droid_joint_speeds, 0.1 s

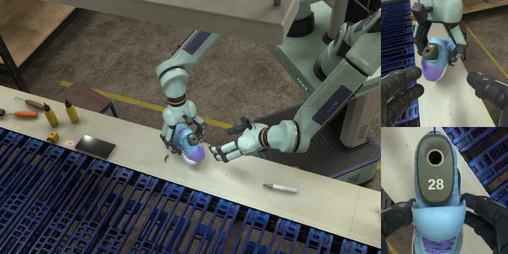R joints -41 81 -31 36 0 83 -4, 695 223 99, 3 20 -98, 100 8 5, 61, tips 0 -48 176, 15 33 178, -15 38 178. L joints 51 25 23 108 28 53 -49, 596 336 191, 46 -68 -57, -84 -53 -4, 68, tips 0 47 177, 15 -44 178, -15 -44 178. Torso joints 444. Camera 918 1182 1302, -17 -64 -75, -93 36 -10

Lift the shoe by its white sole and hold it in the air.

[-0.01, -0.06, 0.10, 0.00, -0.17, 0.12, -0.58, 0.69, 0.000, 0.000, 0.000, 0.000, 0.000, 0.000, 0.000, 0.000, 0.000, 0.00, 0.00, 0.00, 0.00, 0.00, 0.00, 0.00, 0.55, 0.000, 0.000, 0.000, 0.000, 0.000, 0.000, 0.000, 0.000, 0.000, 0.000]
